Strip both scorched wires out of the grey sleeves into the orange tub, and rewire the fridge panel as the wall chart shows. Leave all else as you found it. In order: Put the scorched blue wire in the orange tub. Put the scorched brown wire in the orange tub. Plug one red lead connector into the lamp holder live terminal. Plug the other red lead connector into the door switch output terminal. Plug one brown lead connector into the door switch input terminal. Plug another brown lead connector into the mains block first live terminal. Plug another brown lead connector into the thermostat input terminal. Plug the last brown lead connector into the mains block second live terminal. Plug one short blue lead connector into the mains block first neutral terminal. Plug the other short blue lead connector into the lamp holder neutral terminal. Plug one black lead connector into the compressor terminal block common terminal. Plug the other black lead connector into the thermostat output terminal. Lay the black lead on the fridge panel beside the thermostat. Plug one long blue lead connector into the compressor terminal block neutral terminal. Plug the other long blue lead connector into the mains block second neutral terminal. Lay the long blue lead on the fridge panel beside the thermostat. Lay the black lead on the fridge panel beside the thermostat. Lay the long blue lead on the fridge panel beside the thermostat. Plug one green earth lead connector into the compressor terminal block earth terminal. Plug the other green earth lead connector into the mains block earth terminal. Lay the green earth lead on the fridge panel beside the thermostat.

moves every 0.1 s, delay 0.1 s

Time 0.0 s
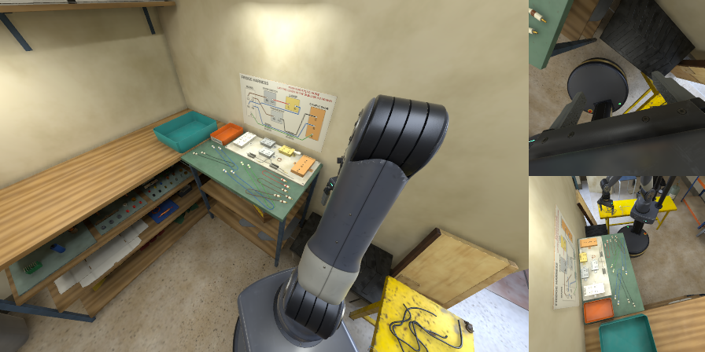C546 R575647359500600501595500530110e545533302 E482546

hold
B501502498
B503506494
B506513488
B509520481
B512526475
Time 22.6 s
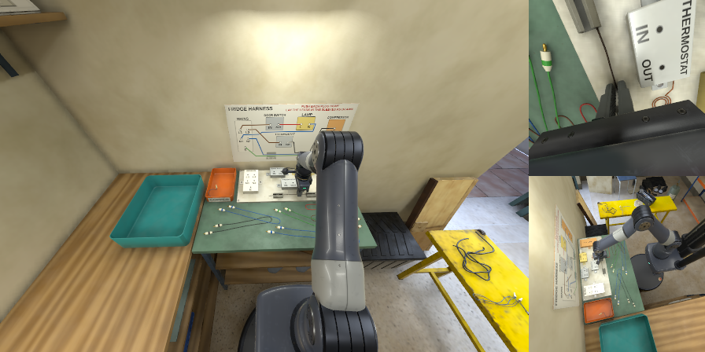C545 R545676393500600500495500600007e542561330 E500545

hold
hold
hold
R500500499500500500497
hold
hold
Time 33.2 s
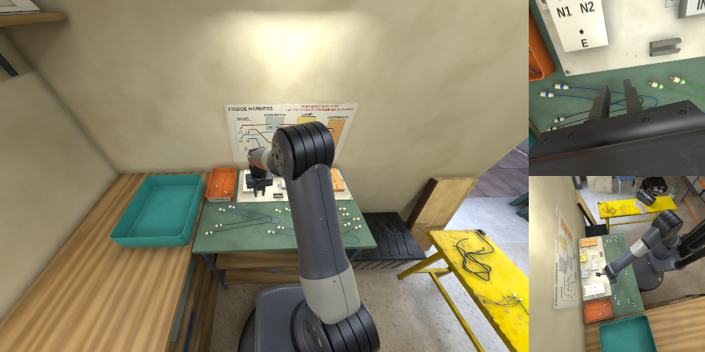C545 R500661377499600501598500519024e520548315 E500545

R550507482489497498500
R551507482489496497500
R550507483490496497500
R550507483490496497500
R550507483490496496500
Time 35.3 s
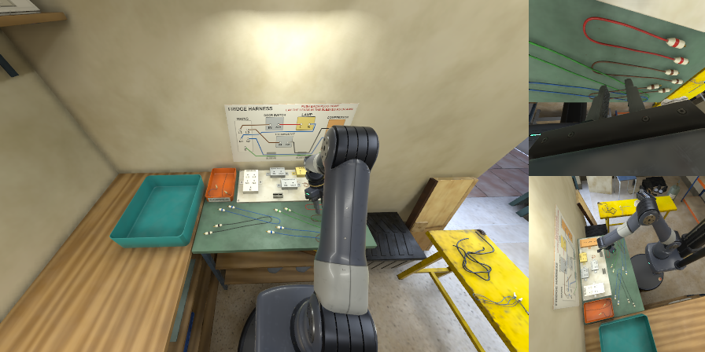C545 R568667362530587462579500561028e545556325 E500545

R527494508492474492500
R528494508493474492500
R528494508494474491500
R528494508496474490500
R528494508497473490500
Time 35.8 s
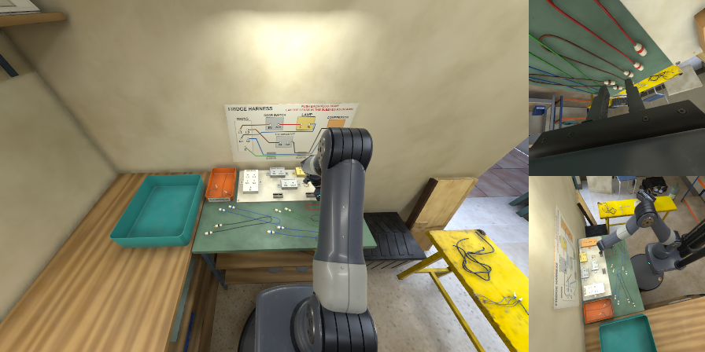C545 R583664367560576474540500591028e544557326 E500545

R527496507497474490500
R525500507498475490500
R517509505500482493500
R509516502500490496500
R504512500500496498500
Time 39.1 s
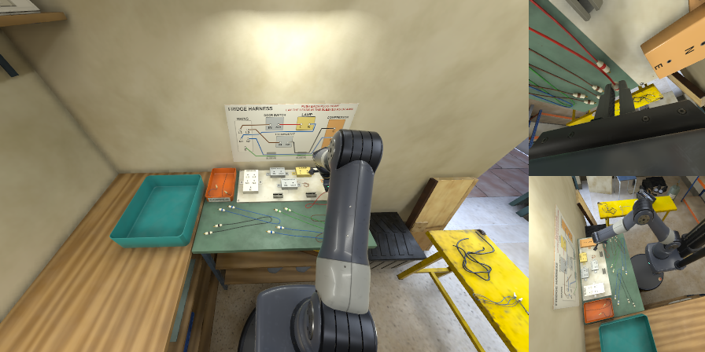C545 R585664385537592485540499592010e552560328 E500545

R480496525511518519500
R480498525512517518500
R479499525513518517500
R479499526514518517500
R479499526516518516500
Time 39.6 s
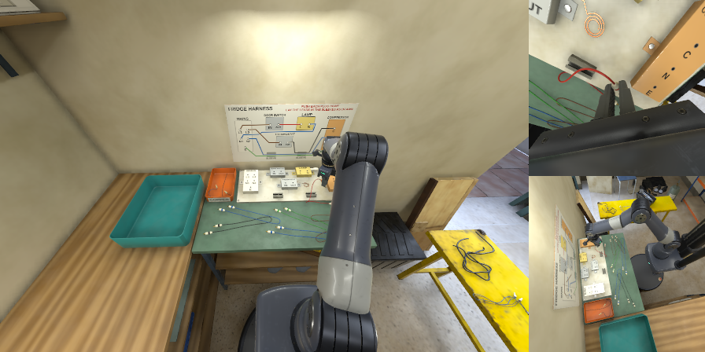C545 R573662400501600500569499573010e556562328 E500545

R480499525517518514500
R479498525518518513500
R479497525518518512500
R478496525519518510500
R478496526520518509500
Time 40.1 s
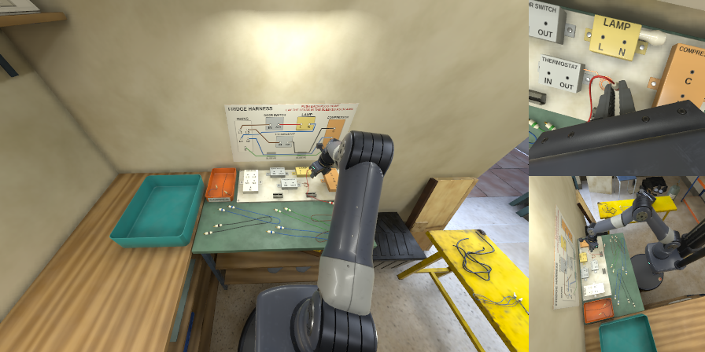C545 R562661415482592535589500546010e555559326 E500545

R479498527519517508500
R481501526516515506500
R486508521510509503500
R491512515
R497509508
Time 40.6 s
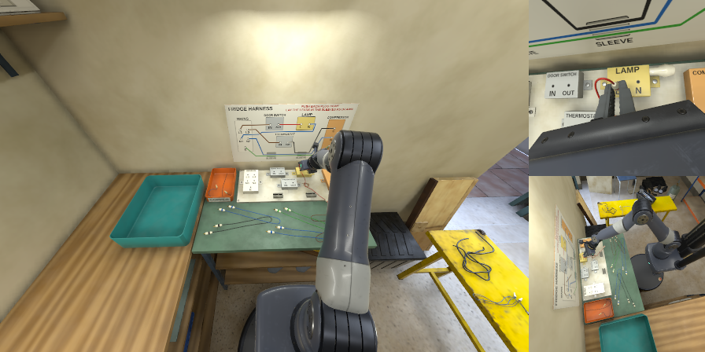C545 R553662429485577562597501524010e551563330 E500545

R499503502
hold
hold
hold
hold
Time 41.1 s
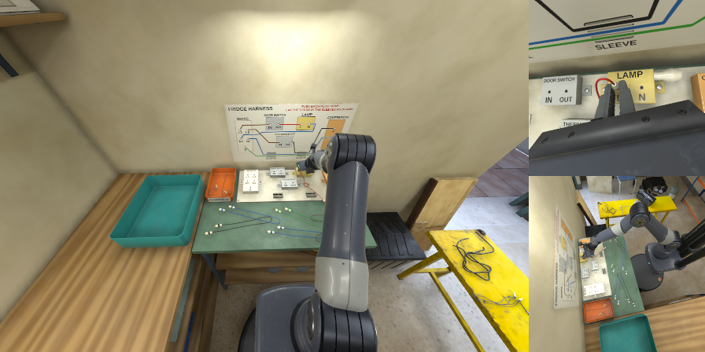C545 R552664430485577562597500524010e551563331 E500545

hold
hold
hold
R500501499502500500500
R500503500503500500500
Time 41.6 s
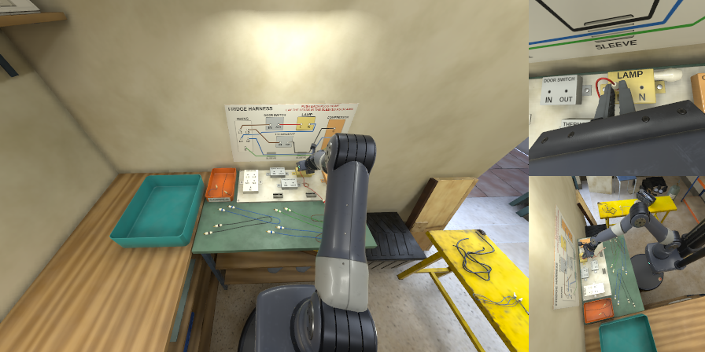C545 R552664430485576563597500524010e551564331 E500545

R501504500
R501504499
R500505499
R500506499
hold
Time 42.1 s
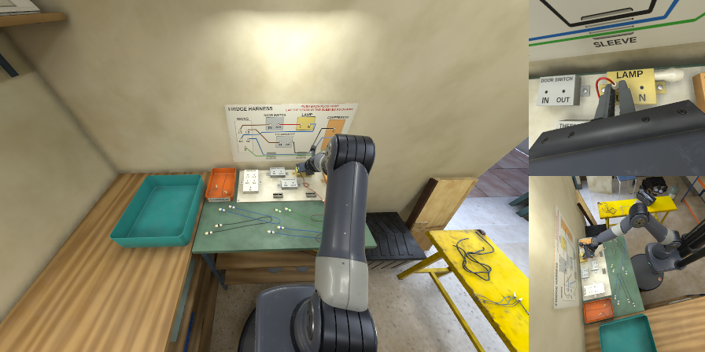C545 R552666431485575565597500524010e551565332 E500545

hold
hold
hold
hold
hold
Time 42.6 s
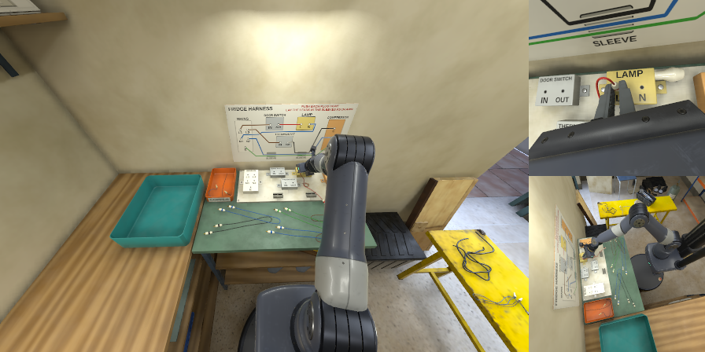C545 R552666431485575565597500524010e551565332 E500545

R500506499
R500509499
R500512499
R500514499
hold
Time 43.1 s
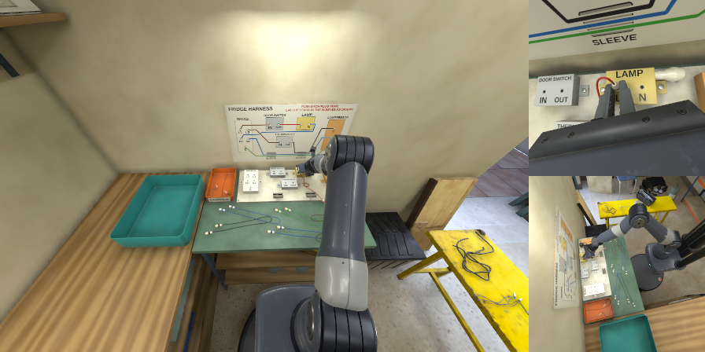C545 R552668431484574565597500524010e552566333 E500545

R500509498
R500503498
R500498498
R500497498
hold
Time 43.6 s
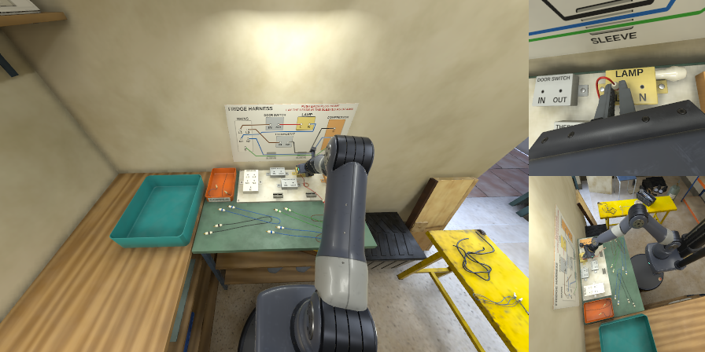C545 R552668430485575564597500523010e551565332 E500545

hold
hold
hold
hold
hold
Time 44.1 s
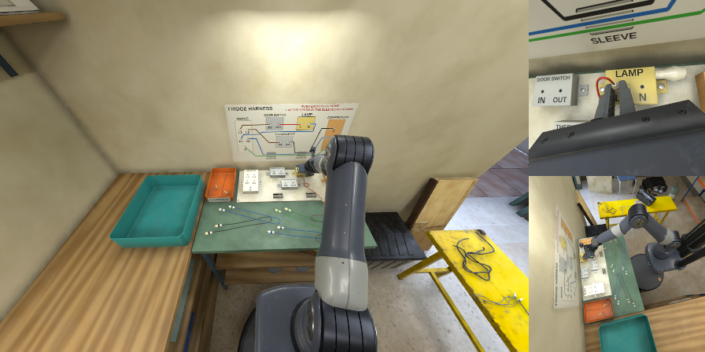C545 R552668430485575564597500523010e551565332 E500545

hold
hold
hold
hold
hold
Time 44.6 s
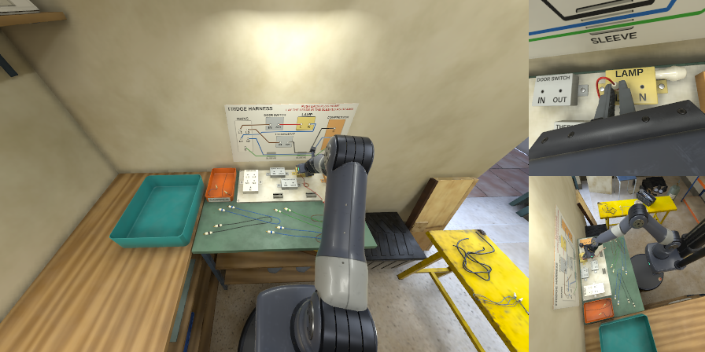C545 R552668430485575564597500523010e551565332 E500545

hold
hold
hold
hold
hold
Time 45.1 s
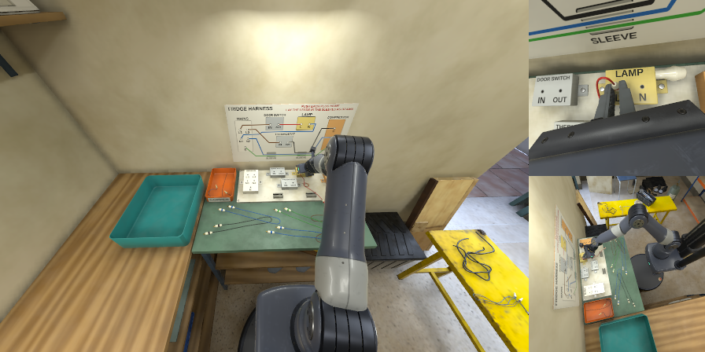C545 R552668430485575564597500523010e551565332 E500545

hold
hold
hold
hold
hold
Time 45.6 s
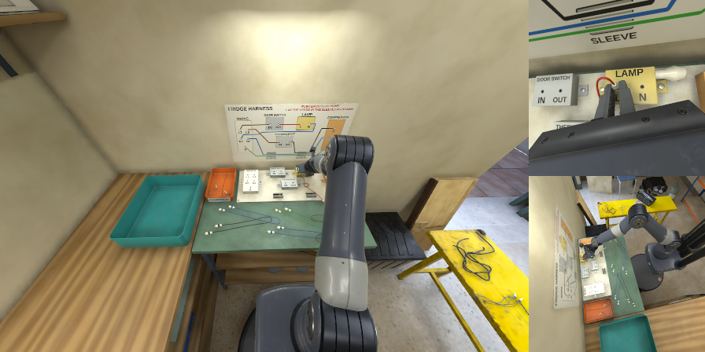C545 R552668430485575564597500523010e551565332 E500545

hold
hold
hold
hold
hold
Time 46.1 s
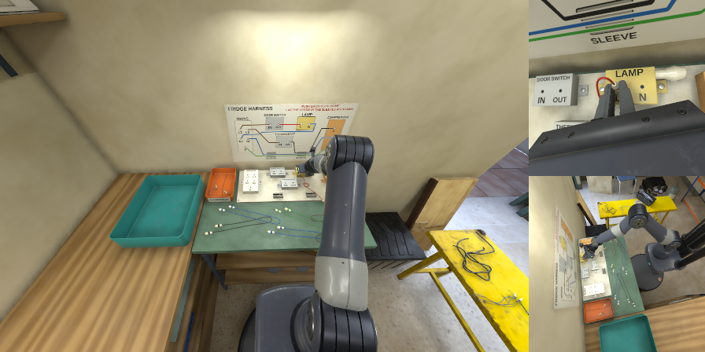C545 R552668430485575564597500523010e551565332 E500545

hold
hold
hold
hold
hold
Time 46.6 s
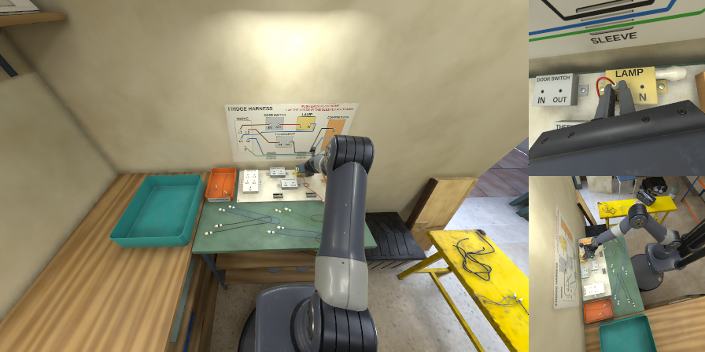C545 R552668430485575564597500523010e551565332 E500545

R500498498
R500499498500500501514
hold
hold
hold
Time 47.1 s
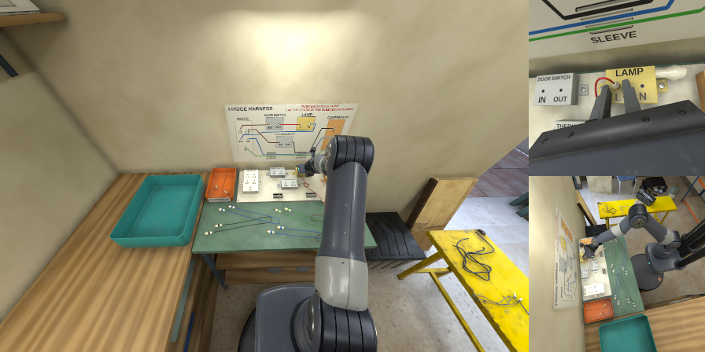C545 R552668430484575564597500523024e551565332 E500545

R501496498500500500504
R503481490497500499500
R504465480493499498500
R506465474485497496500
R510476472478495494500
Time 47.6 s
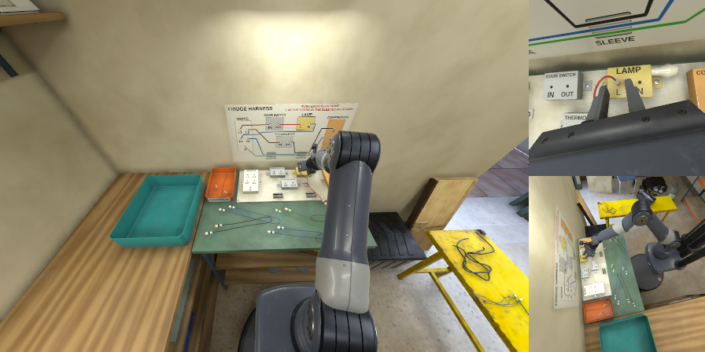C545 R553658425485580558597500525028e551556325 E500545

R515491470475496492500
R518501467473496491500
R518506466473495491500
R519508465473495491500
R518508465474495490500
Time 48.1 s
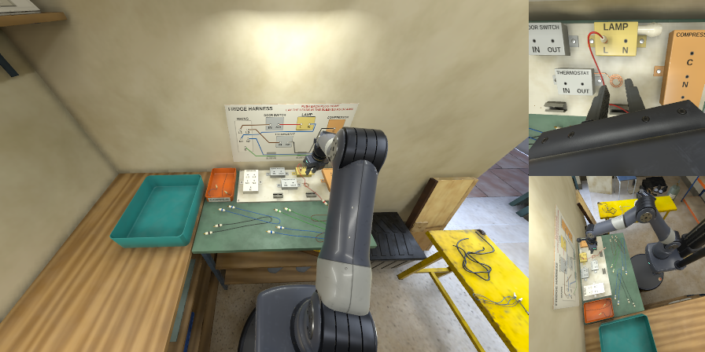C545 R561656408495599513594500534028e551559327 E500545

R518508465474495489500
R518508464474495489500
R518508465474495489500
R516510467475495488500
R515514470476495488500
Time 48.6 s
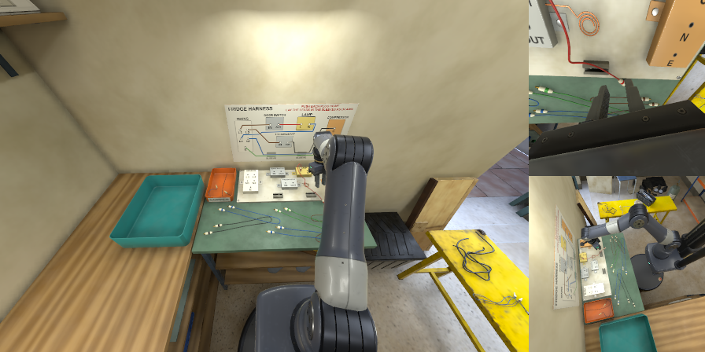C545 R571660389516593467591499542028e550569335 E500545

R510517479483497492500
R505519489491498496500
R502513495496499498500
R500505498
hold
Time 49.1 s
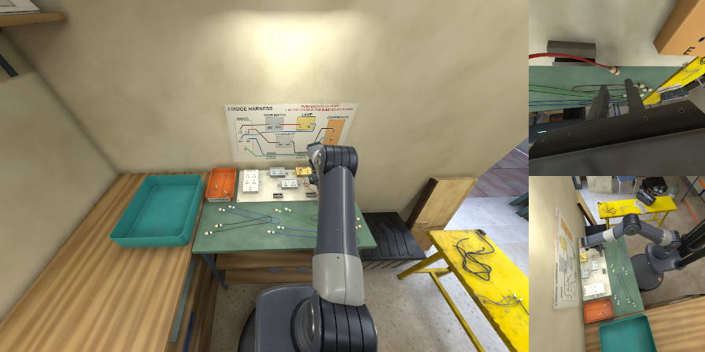C545 R575668382527581448589500546028e550578339 E500545

hold
hold
hold
R501503498504498495491
R502507496507496490500
R501508495508495488500
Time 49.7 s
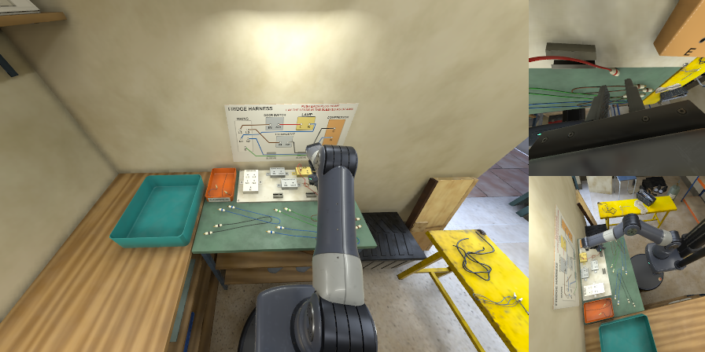C545 R575670381533582452588493548020e547575338 E500545

R502508496509495488500
R501509496508495489500
R501509496507495490500
R501510497504497493500
R501509498502499497500
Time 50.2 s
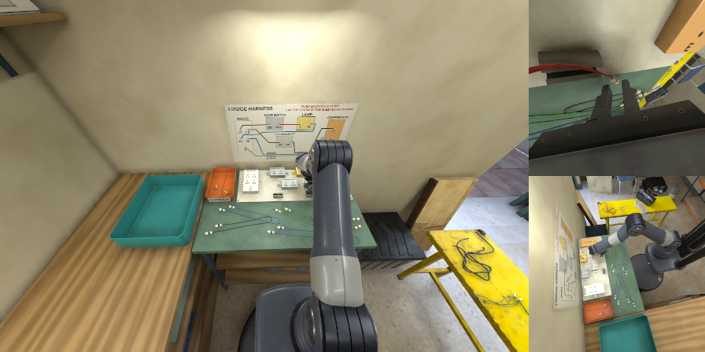C545 R576675379553578467579469553019e542572337 E500545

R500506499
hold
hold
R500501499500500500481
hold
